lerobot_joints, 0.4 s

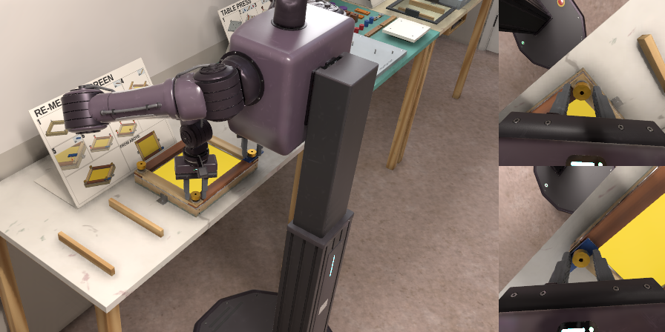R joints 85 40 -128 135 -61 -31 -143, 226 -156 67, 0 0 -100, 63 77 0, 35. L joints 74 33 -115 131 -72 -32 142, 226 110 68, 0 0 -100, 69 72 0, 35. Torso joints 824. Base. Camera -576 1069 1131, 44 -66 -61, -80 -59 7
{"right_j1.pos": 84.9, "right_j2.pos": 40.1, "right_j3.pos": -128.4, "right_j4.pos": 135.0, "right_j5.pos": -60.6, "right_j6.pos": -31.3, "right_j7.pos": -142.7, "right_grip.pos": 32, "left_j1.pos": 73.8, "left_j2.pos": 33.3, "left_j3.pos": -114.8, "left_j4.pos": 131.0, "left_j5.pos": -72.3, "left_j6.pos": -32.3, "left_j7.pos": 142.1, "left_grip.pos": 32, "t1.pos": 824.5, "forward.pos": 0.0, "left.pos": 0.0, "turn_left.pos": 0.0}

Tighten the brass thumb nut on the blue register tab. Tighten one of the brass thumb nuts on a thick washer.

{"right_j1.pos": 86.3, "right_j2.pos": 39.5, "right_j3.pos": -129.7, "right_j4.pos": 135.3, "right_j5.pos": -59.6, "right_j6.pos": -30.8, "right_j7.pos": -156.6, "right_grip.pos": 32, "left_j1.pos": 73.1, "left_j2.pos": 33.6, "left_j3.pos": -114.0, "left_j4.pos": 131.0, "left_j5.pos": -73.1, "left_j6.pos": -32.4, "left_j7.pos": 156.2, "left_grip.pos": 32, "t1.pos": 823.9, "forward.pos": 0.0, "left.pos": 0.0, "turn_left.pos": 0.0}
